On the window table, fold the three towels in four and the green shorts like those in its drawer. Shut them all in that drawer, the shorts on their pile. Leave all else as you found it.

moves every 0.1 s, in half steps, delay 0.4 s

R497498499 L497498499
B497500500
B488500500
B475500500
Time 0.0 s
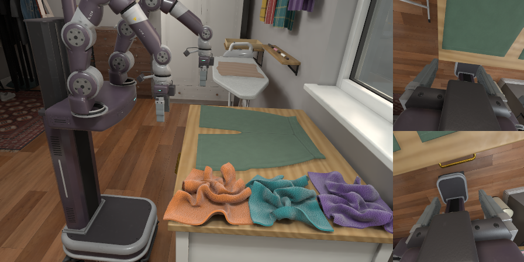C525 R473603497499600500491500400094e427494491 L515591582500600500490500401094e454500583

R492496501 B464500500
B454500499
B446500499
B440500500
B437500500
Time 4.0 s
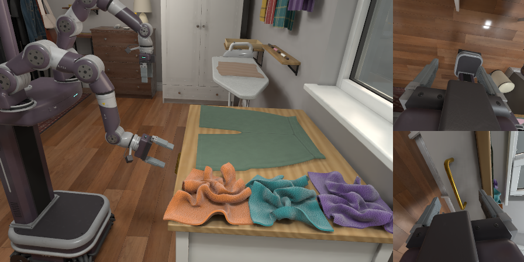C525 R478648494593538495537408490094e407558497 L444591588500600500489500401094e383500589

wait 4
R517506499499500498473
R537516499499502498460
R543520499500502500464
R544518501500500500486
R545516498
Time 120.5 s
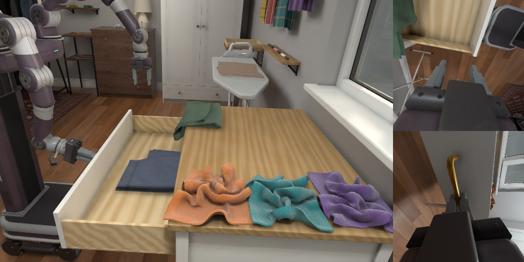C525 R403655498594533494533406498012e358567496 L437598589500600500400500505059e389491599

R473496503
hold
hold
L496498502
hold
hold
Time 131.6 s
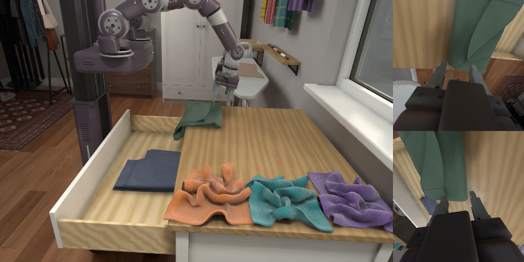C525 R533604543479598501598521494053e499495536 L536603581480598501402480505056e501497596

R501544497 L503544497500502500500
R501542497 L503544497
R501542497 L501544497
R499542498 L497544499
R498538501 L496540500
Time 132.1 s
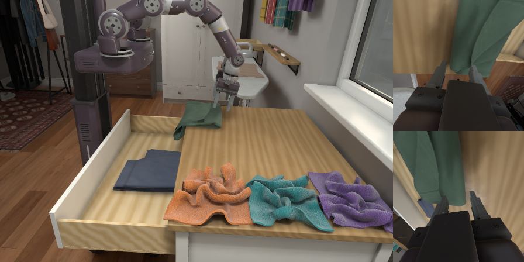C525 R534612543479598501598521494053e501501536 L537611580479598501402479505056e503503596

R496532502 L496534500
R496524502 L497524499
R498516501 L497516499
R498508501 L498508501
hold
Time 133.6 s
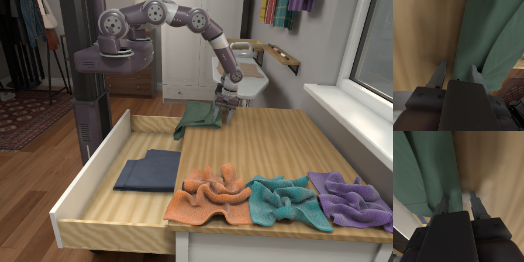C525 R534627542479598501598521494053e503516536 L537627580480598501402480506055e505519595

hold
hold
R494506501501500502494 L494506501499500503492
R490504502501500502486 L489506500499500503484
R487502501 L487504501
R489502500500500500492 L485502500501500502492
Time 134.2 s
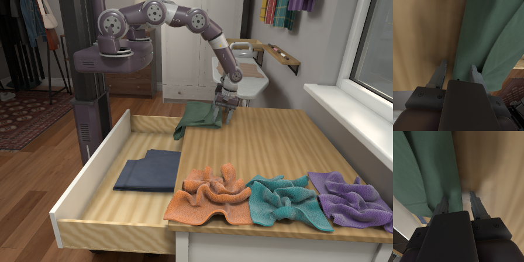C525 R534627542480598501598520494053e503516536 L537627580480598501402480506055e505519595

R487500501 L483502501
R489500500500500500490 L487500501500502500490
R489500500500500500490 L487498501500502500490
R487502501500500500490 L487500501500500500490
R487502501500500500490 L487500501500500500490
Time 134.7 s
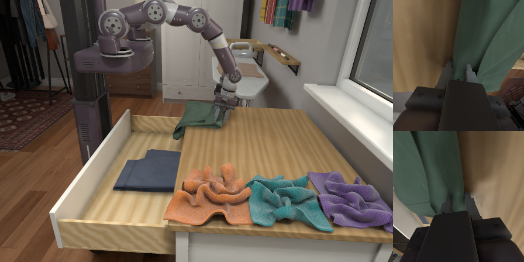C525 R532628542479598501598521494032e503515536 L535627580479598501402479506031e505518595

R487502499500500500491 L487502501501500502492
R489504500500500500491 L490502502501500502492
R494506501500500500493 L493504503500500500493
R494506501500500500493 L496504502500500500493
R496508500500502500494 L496504502500500500494
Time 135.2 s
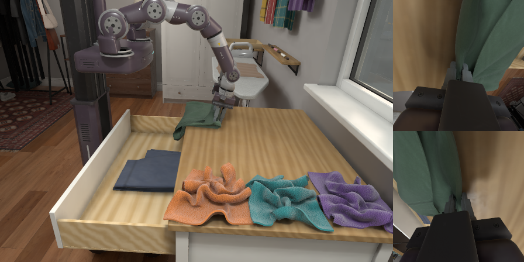C525 R530627543479598501598521494014e503514536 L533626580480598501402480506013e504516594

R496508500500502500494
R496508500500500500494
hold
hold
hold
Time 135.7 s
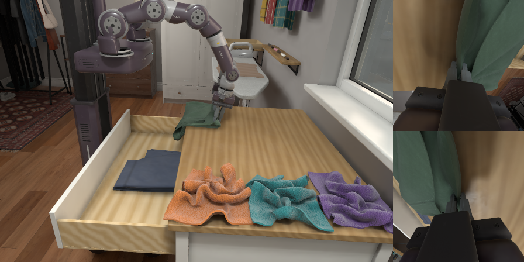C525 R530626543479598502598521494012e503513536 L533626580480598501402480506013e504516594

hold
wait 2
R493498499496500500500 L494496502504502500500
R490486498493500499500 L493488503508502499500
R488470498494498496495 L489470505509500496500
R487452499496498495495 L485452504507500495495
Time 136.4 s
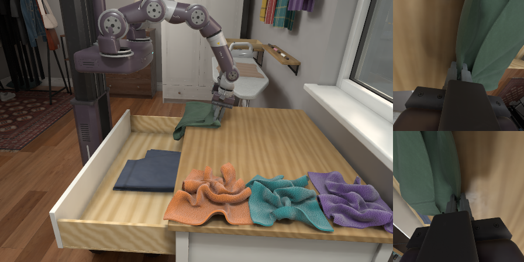C525 R530626543479598502598521494012e503513536 L533626580480598501402480506013e504516594

R483444501498500494495 L482444503502502495500
R478444501498500494500 L479442502500502496500
R475446502498500496500 L475444502500500496500
R472448501500500496500 L471448504500500496500
R470450500500500496500 L468450503500500496500
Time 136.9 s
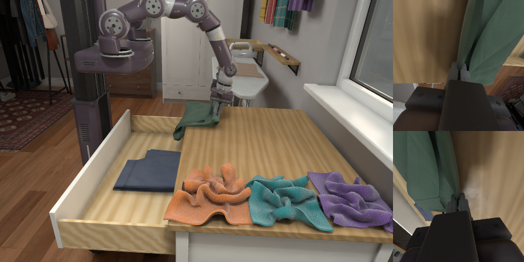C525 R528620543481598498598519494009e501505538 L531621580482598506402482505008e502508593

R468450501500500496500 L468450503498500496500
R466450502500500496500 L467450503498500496500
R466450502500500496500 L466450502498500494500
R466450502500500496500 L466450502499500494500
R468450501500500496500 L466452502500500496500
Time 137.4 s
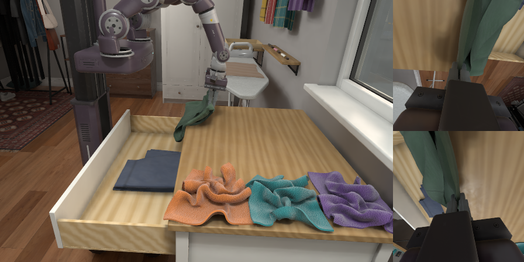C525 R522606543487599498599513494009e494489538 L524606581487599505401487506008e496491593

R468450501500500496500 L466452502498500496500
R465452500500500496500 L466452502498500496500
R466452502500500496500 L466452502498500496500
R466452502500500496500 L466452502498500496500
R464452502500500496500 L466452502498500496500
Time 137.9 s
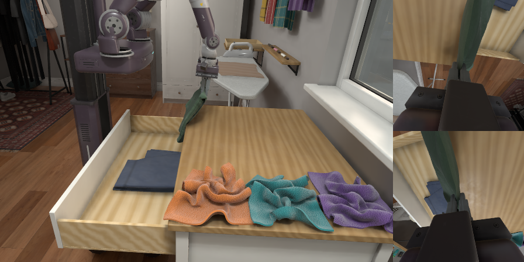C525 R513593544492600498599508494009e485475538 L516593581492600504400492506008e487477595

R464452502501500497500 L466452502498500496500
R466450502501500497500 L466452502498500496500
R466450502501500497500 L466452502498500496500
R468448501501500497500 L468450501
R470448500501500497500 L470448500499500498500
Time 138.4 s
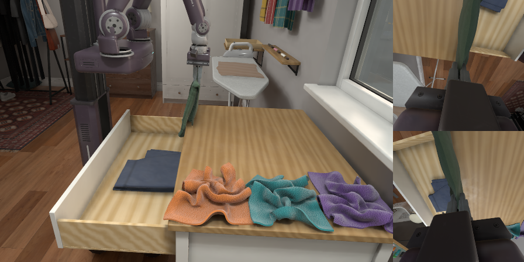C525 R504581544497600499600503494009e473463537 L507581582496600502400496506008e475465598

R474446500 L474448500
R478446501 L478446501
R481450502 L483450501
R484458503500498500500 L484458503
R489468500 L487468501
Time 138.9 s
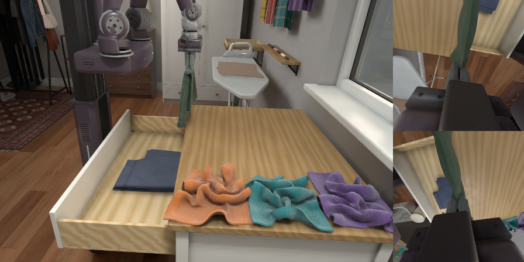C525 R496568545500600500600500494009e458453534 L498567582500600500400500506008e461454603

R491476499 L492478501
L496488500
R498496501
hold
hold
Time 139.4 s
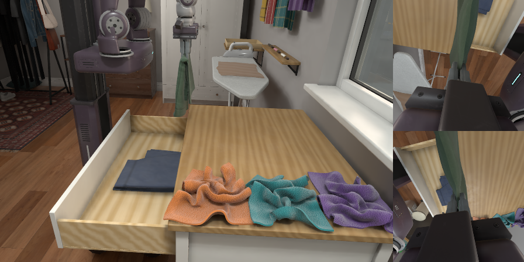C525 R492556545500600500600500495009e446447531 L494555582500600500400500506008e451449607

hold
hold
L498498501
hold
hold
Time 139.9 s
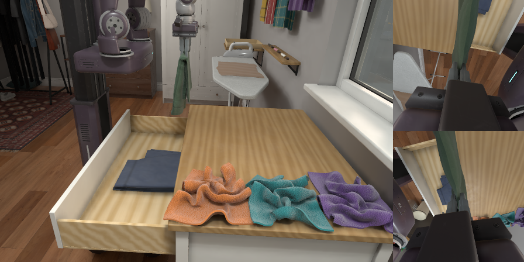C525 R491554545500600500600500495009e445447531 L493554582500600500400500506008e450448608

hold
hold
hold
hold
hold
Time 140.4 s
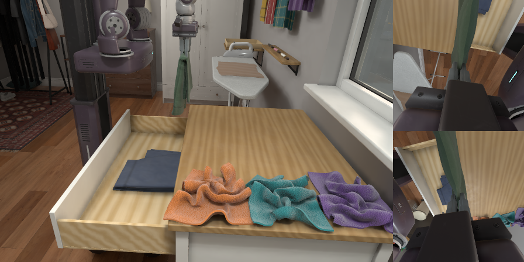C525 R491554545500600500600500495009e445447531 L493554582500600500400500506008e451448608

hold
hold
hold
hold
hold
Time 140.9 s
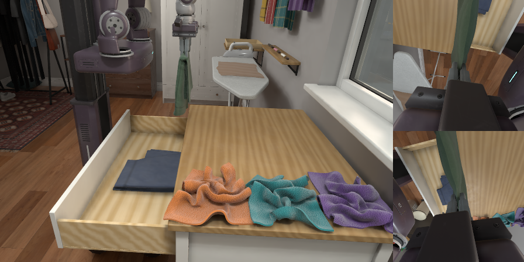C525 R491554545500600500600500495009e445447531 L493554582500600500400500506008e451448608

hold
hold
hold
hold
hold
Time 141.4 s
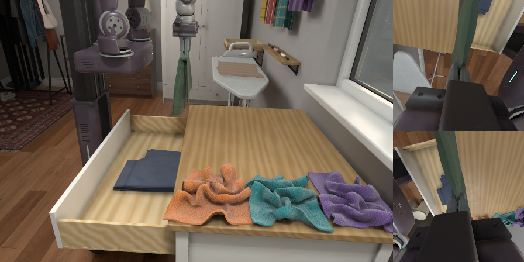C525 R491554545500600500600500495009e445447531 L493554582500600500400500506008e451448608

hold
hold
hold
hold
hold
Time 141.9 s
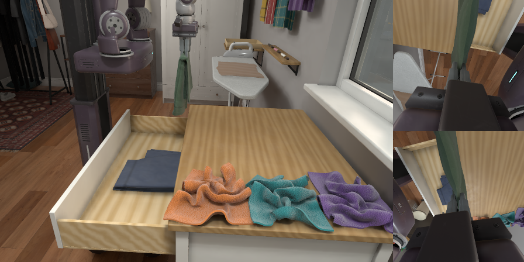C525 R491554545500600500600500495009e445447531 L493554582500600500400500506008e451448608

hold
hold
hold
hold
hold
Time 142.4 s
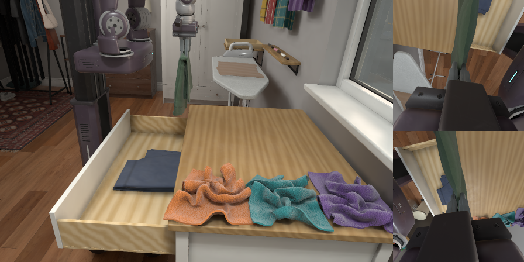C525 R491554545500600500600500495009e445447531 L493554582500600500400500506008e451448608

hold
hold
hold
hold
hold
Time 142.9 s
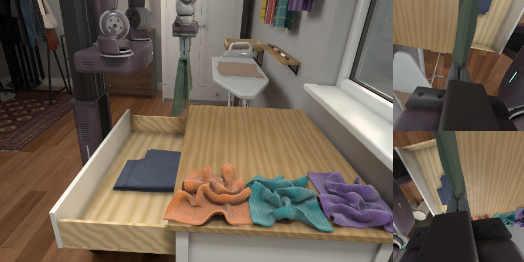C525 R491554545500600500600500495009e445447531 L493554582500600500400500506008e451448608

hold
B498497500
B493491500
B486482500
B480474500
B474466500
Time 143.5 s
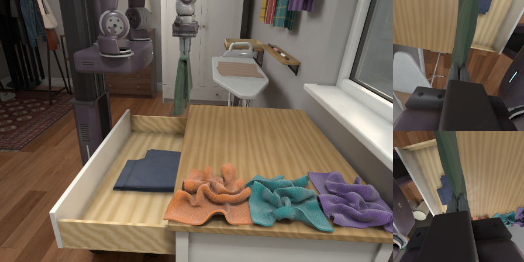C525 R491554545500600500600500495009e445447531 L493554582500600500400500506008e451448608

B469460500
B465455500
B463451500
B461449500
B460448500
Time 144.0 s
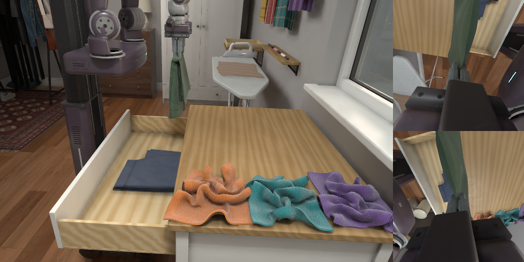C525 R482554535500600500600500495009e435447520 L484554572500600500400500506008e441448597

B460448500
B461449500
B464452500
B467457500
B472463500
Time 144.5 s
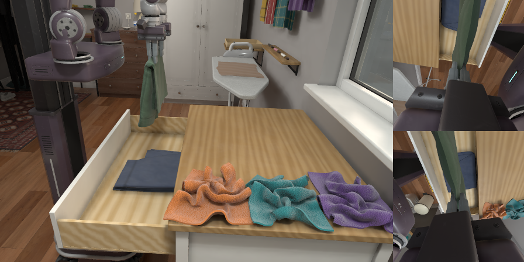C525 R460554509500600500600500495009e414447495 L462554546500600500400500506008e419448571

B477470501
B483477501
B489486500
B495494499
hold
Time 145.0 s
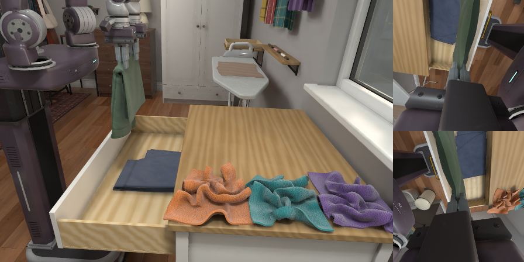C525 R439554484500600500600500495009e393447471 L441554521500600500400500506008e399448547

hold
hold
hold
hold
hold
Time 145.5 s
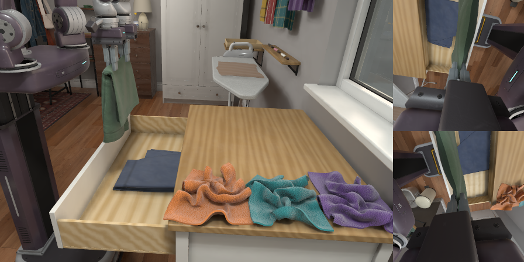C525 R434554478500600500600500495009e388447464 L436554515500600500400500506008e393448541

hold
L499498503
hold
hold
hold
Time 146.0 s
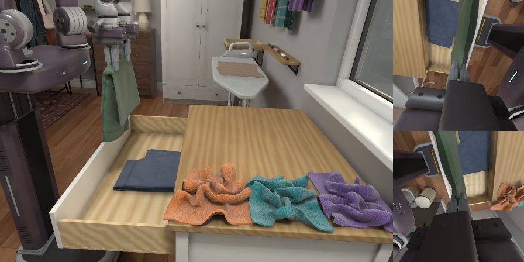C525 R434554478500600500600500495009e388447464 L436554515500600500400500506008e394448541

hold
hold
hold
hold
hold
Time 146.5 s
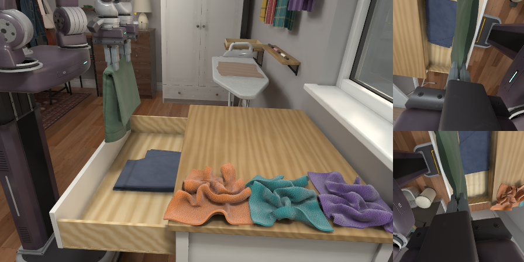C525 R434554478500600500600500495009e388447464 L436554515500600500400500506008e394448541

hold
hold
hold
hold
hold
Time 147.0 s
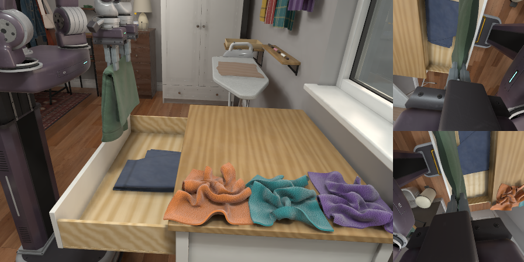C525 R434554478500600500600500495009e388447464 L436554515500600500400500506008e394448541

hold
hold
hold
hold
hold
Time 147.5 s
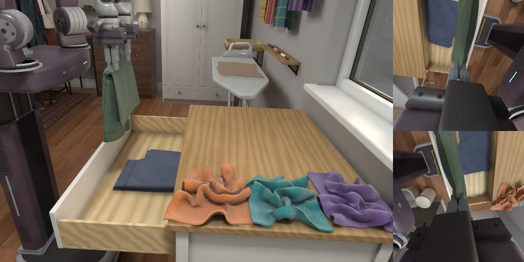C525 R434554478500600500600500495009e388447464 L436554515500600500400500506008e394448541

hold
hold
hold
hold
hold
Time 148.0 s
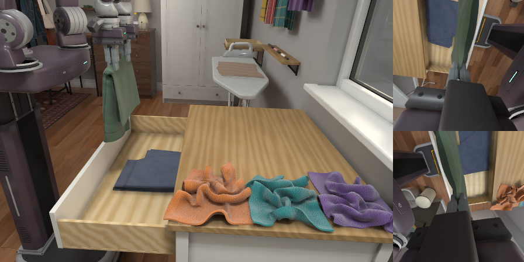C525 R434554478500600500600500495009e388447464 L436554515500600500400500506008e394448541

hold
hold
hold
hold
hold
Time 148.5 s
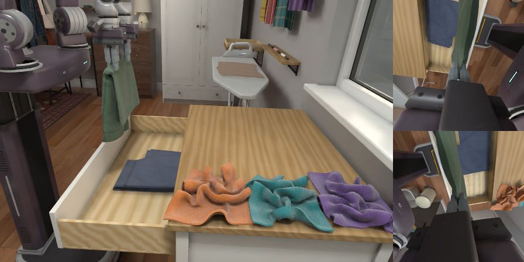C525 R434554478500600500600500495009e388447464 L436554515500600500400500506008e394448541

hold
hold
hold
hold
R496510500 L496512500
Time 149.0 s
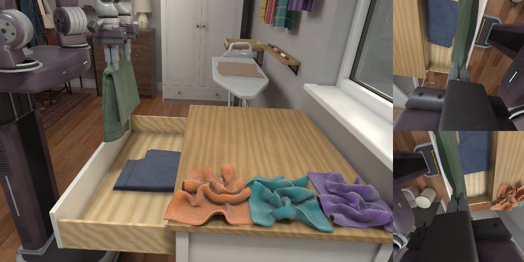C525 R434554478500600500600500495009e388447464 L436554515500600500400500506008e394448541

R492526501 L492526501
R490540502 L490540502
R490550502 L488550503
R487554501 L487554501499500498500
R487554501 L486556502
R486554502 L486554502
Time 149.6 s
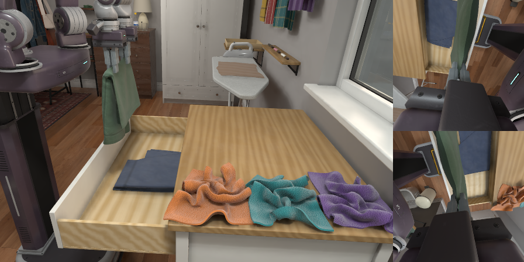C525 R433557478500600500600500495009e390448465 L436557515500600500400500506008e395449540

R486554502 L486554502
R487554501 L486554502
R487554501 L486554504
R487554501 L488554503
R487554501 L487554501
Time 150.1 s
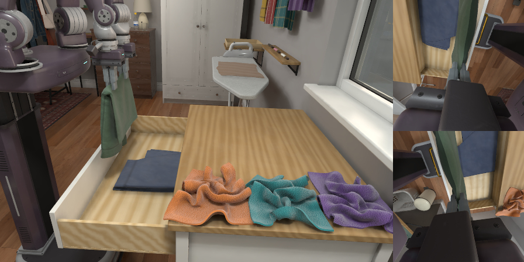C525 R430573478500600500600500495009e400453468 L433572516500600500400500506008e403455535

R487554501 L487554501
R489552500 L487552501
R497552499 L496552500
R506552499 L504552500
R517550499 L517550499
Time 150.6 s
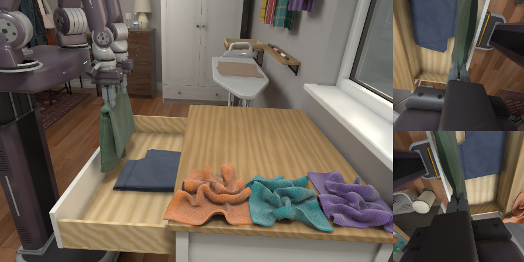C525 R427588479499600500600501495009e411463473 L430588516500600500400500506008e412464528

R527546497 L528546499
R532544497501500497500 L532544499
R532542499500500496500 L532544499499500498500
R534540498501500493500 L532542499498500494500
R536540498501500493500 L537540499497500493500
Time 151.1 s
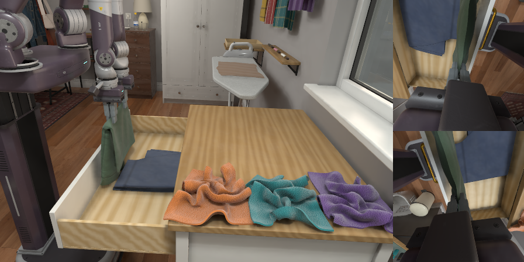C525 R428604479499600500600501495009e422477477 L430603516500600500400500506008e421477523

R540536498502500490500 L543536499496500491500
R547532497503502488500 L548532499495500489500
R549530498503502486500 L549530498494498487500
R551528498502500484500 L551528498494498485500
R550528496502500484500 L552528499496500485500
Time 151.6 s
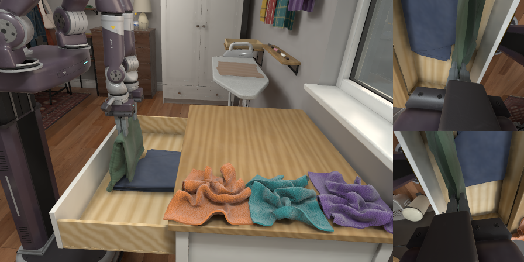C525 R438616478503600501600497495009e430489476 L440616515502600499400502506008e429490522

R545528498503500486500 L546526500496502485500
R526516500 L529516501
R508502499500500496500
hold
hold
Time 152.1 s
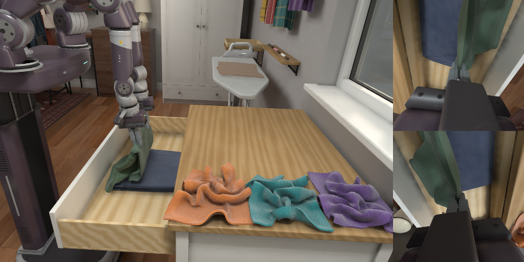C525 R452626477515599503599486494009e435499474 L454626515513599494401513505008e432501526

hold
hold
hold
hold
hold
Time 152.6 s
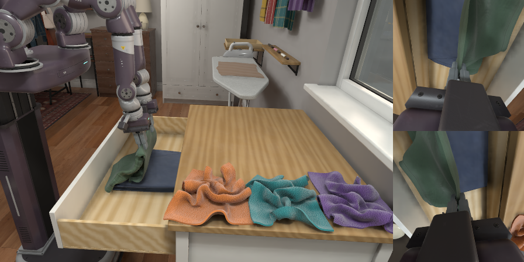C525 R455628477519598504598482494009e436502473 L457628514517598492402517505008e433504526

hold
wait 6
R519516498501500493500 L518516501499498492500
R538532497501500487500 L537532499496498486500
R544538496502500484500 L545538498496500485500
R545536498502500484500 L546538500496500485500
